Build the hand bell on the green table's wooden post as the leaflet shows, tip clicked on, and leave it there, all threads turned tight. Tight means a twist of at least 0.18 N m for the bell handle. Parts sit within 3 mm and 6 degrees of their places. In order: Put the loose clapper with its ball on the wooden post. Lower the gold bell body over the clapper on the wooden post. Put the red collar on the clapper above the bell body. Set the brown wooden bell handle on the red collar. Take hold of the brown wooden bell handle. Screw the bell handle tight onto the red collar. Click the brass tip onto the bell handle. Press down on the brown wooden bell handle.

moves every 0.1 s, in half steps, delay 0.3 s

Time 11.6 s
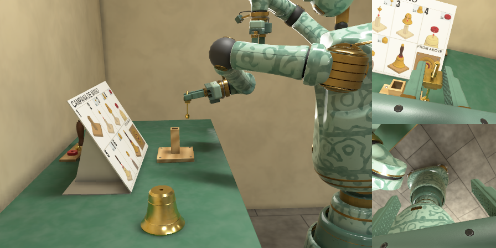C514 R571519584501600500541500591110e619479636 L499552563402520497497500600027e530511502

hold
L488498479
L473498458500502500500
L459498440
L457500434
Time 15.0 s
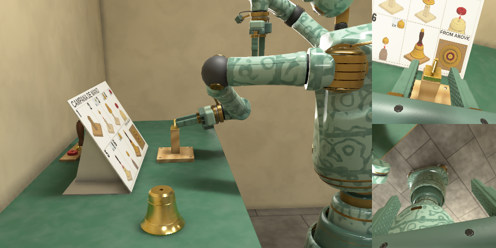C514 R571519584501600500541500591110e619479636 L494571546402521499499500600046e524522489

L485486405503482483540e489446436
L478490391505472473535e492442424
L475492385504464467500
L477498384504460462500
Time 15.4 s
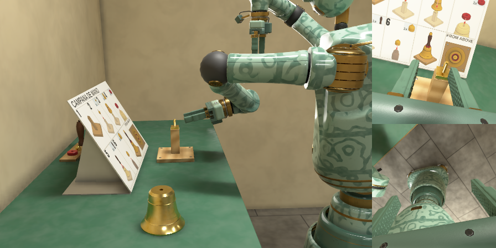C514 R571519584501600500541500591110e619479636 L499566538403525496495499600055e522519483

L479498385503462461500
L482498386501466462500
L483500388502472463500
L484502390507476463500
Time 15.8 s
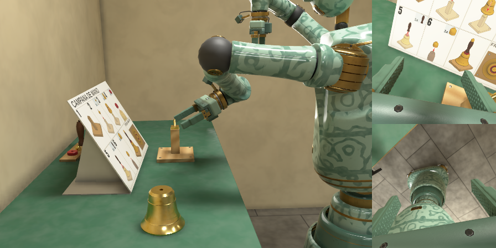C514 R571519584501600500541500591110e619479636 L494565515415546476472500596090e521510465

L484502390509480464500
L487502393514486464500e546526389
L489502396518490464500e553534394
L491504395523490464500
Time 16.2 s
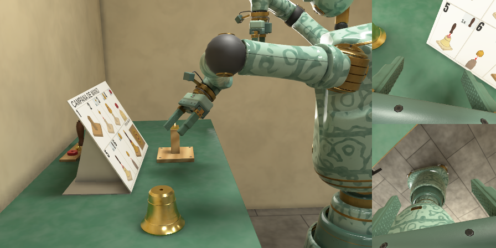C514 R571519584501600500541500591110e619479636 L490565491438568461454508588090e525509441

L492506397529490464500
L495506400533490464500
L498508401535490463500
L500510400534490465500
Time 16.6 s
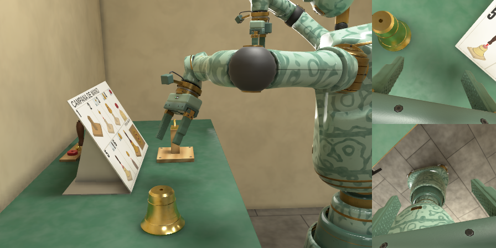C514 R571519584501600500541500591110e619479636 L487566468462587467449510585090e536515419

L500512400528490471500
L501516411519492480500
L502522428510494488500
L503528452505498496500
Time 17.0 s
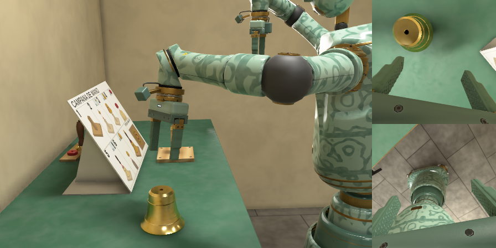C514 R571519584501600500541500591110e619479636 L486567446489599490444502583090e548518406

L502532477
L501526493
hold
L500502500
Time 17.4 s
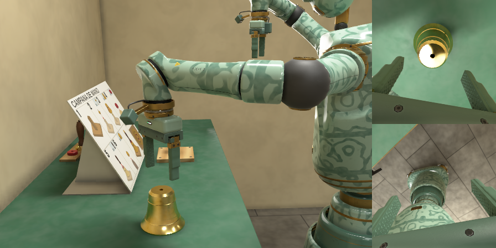C514 R571519584501600500541500591110e619479636 L486572430500600500440500580090e553520402

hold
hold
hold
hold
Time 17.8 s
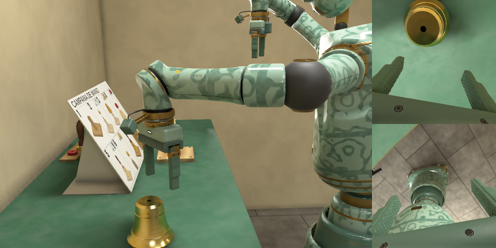C514 R571519584501600500541500591110e619479636 L486576429500600500441500580090e553520401

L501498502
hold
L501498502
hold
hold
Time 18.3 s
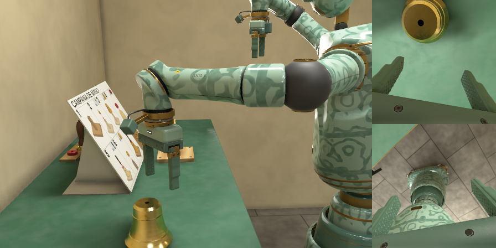C514 R571519584501600500541500591110e619479636 L486576429500600500441500580090e553520402

L494498483
L486498462
L477498444
L474498437
L478498446
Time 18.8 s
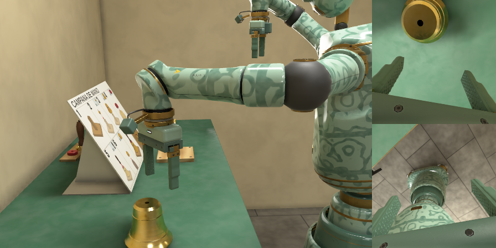C514 R571519584501600500541500591110e619479636 L486576429500600500441500581090e553520402

L484498463
L493498481
hold
L500498500500498500500
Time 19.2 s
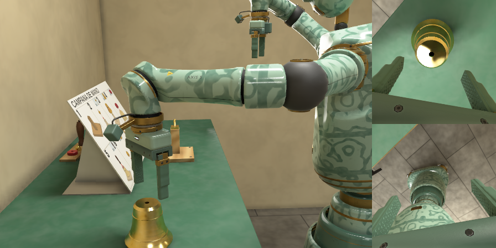C514 R571519584501600500541500591110e619479636 L481576417500600500441500580090e552520403

L500498500
hold
L502502499
L500516500
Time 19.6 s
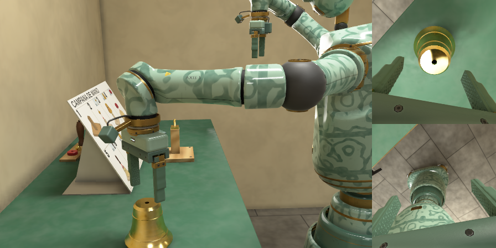C514 R571519584501600500541500591110e619479636 L480575414500600500440500580090e551520403

L500532500
L500540500
L500540500
L500534500
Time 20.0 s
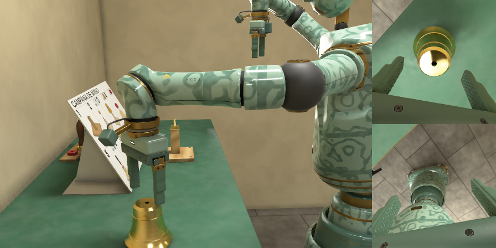C514 R571519584501600500541500591110e619479636 L479578414500600500440500580090e551521403

L501524502
L501510502
L502502499
hold
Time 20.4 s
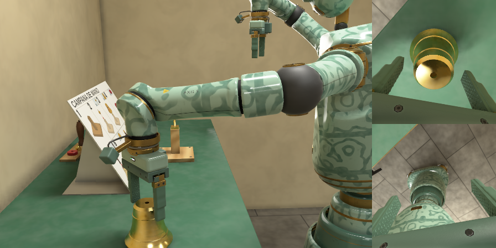C514 R571519584501600500541500591110e619479636 L479586414500600500440500580090e551522404

L502498499500500500460
L500498500500500500460
L500498500500500500460
L501498502500502500490
L501486502500502500490
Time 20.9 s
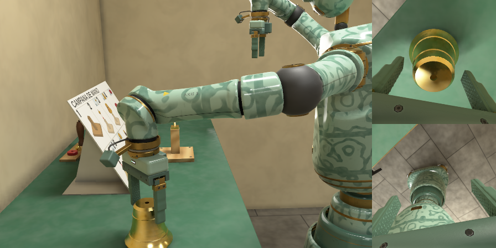C514 R571519584501600500541500591110e619479636 L479587414500600500440500580081e551523404

L500464500500500500490
L502446499
L503438501
L501454502
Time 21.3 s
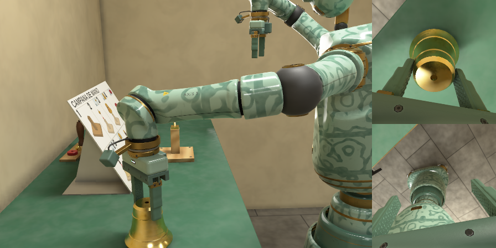C514 R571519584501600500541500591110e619479636 L479586414500600500441500581061e551522404

L500476500
hold
hold
hold
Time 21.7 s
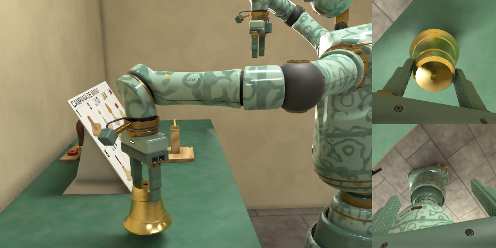C514 R571519584501600500541500591110e619479636 L479576414500600500441500580061e551521403

L505488524
L509482551e500490500
L515472575
L518464591
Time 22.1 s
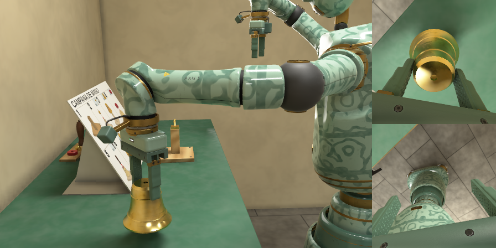C514 R571519584501600500541500591110e619479636 L479575414500600500440500580061e551521403

L520462599500500500500
L519462602
L521462601
L521462601
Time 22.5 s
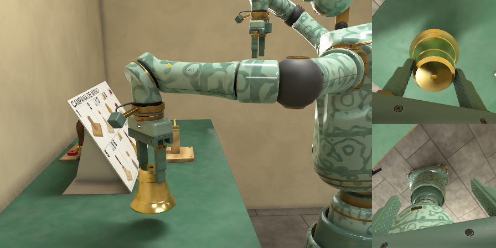C514 R571519584501600500541500591110e619479636 L482571429500600500440500580061e550519404

L519460602e468478531
L519462602e462474541
L519462602e462472545
L521462601
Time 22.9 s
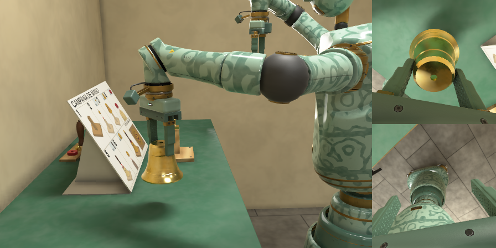C514 R571519584501600500541500591110e619479636 L486564450500600500440500580061e545517409

L521462601
L520464599
L520466599
L521468601
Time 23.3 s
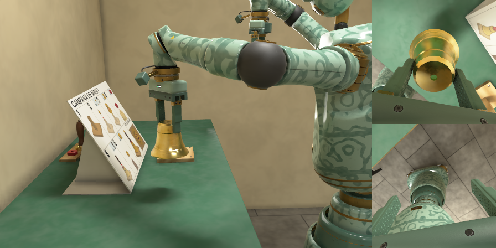C514 R571519584501600500541500591110e619479636 L490556472500600500440500580061e537511418

L519468602
L519468602
L521472601
L522478599
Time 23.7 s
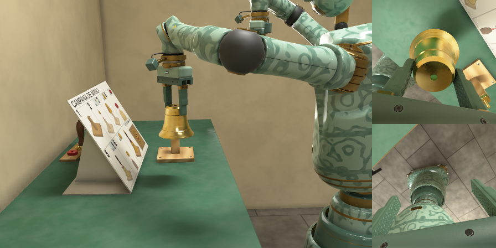C514 R571519584501600500541500591110e619479636 L494550494500600500440501580061e529505432

L516488583500500500500
L514500565
L509514536
L504520513
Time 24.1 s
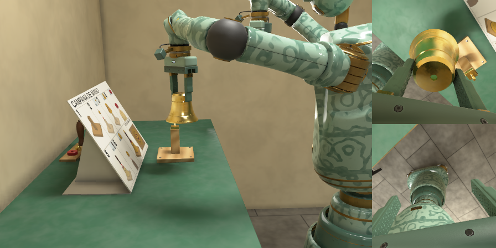C514 R571519584501600500541500591110e619479636 L498545516501600500440501580061e525500449

L501514502
hold
hold
hold
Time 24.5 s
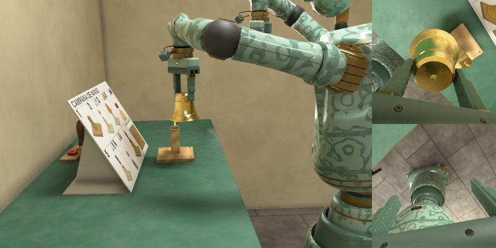C514 R571519584501600500541500591110e619479636 L500548525501600500440501580061e523501457

L501496497
hold
L503496496
L503496496
hold
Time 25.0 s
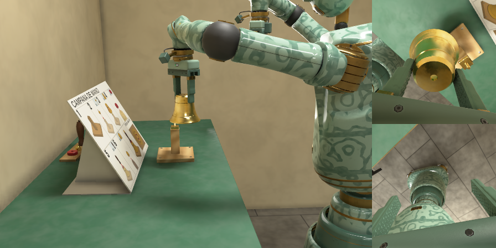C514 R571519584501600500541500591110e619479636 L499549525501600500440501580061e523501457

hold
hold
L491496522
L478496551
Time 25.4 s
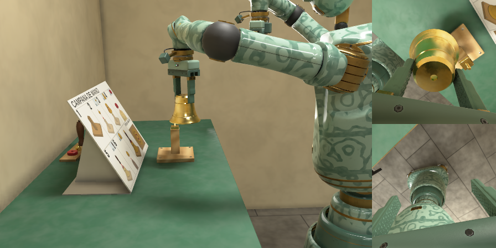C514 R571519584501600500541500591110e619479636 L500549525501600500440501580061e523501457

L467498578
L462504590
L470526575
L482552549e503528556
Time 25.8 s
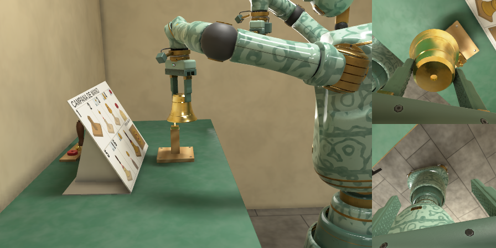C514 R571519584501600500541500591110e619479636 L496549532501600500440501580061e522502462

L493570521
L498574505
L502562499
L502540499
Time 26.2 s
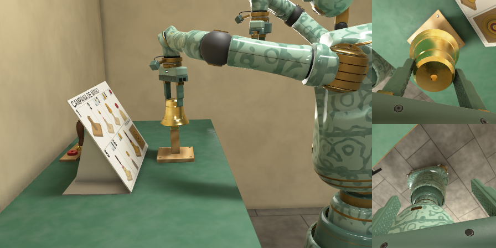C514 R571519584501600500541500591110e619479636 L490557546501600500440501580061e523506481

L504518498
hold
hold
hold
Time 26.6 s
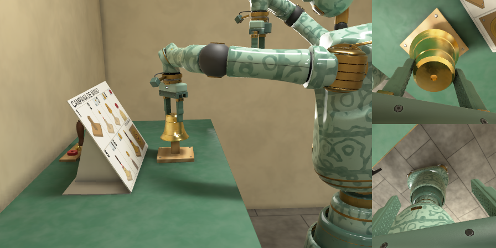C514 R571519584501600500541500591110e619479636 L490569546501600500440501580061e522514481

hold
hold
L503494501
hold
L501494502
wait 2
L504500500
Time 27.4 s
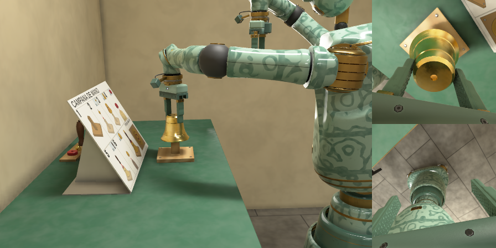C514 R571519584501600500541500591110e619479636 L490570546501600500440501580061e522514481

L504506500
L502508499
L500508500
L502508499
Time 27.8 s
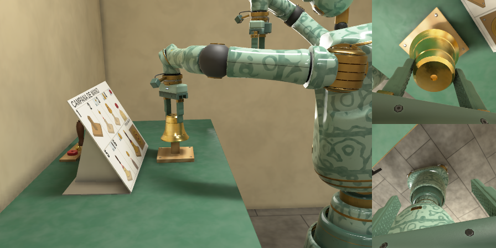C514 R571519584501600500541500591110e619479636 L490570546501600500440501580061e522514481

L502510499
L502516499
L502522499
L502520499
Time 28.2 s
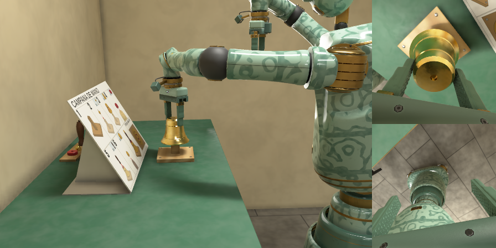C514 R571519584501600500541500591110e619479636 L490573546501600500440501580061e522516481

L502512499
L502504499
hold
hold
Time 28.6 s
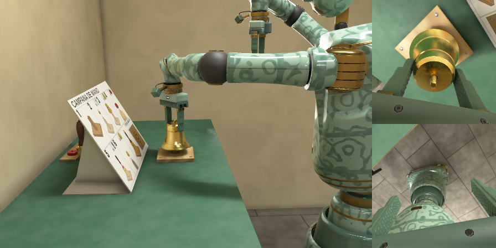C514 R571519584501600500541500591110e619479636 L490578546501600500440501580061e522519481

L502500499500500500519
hold
hold
hold
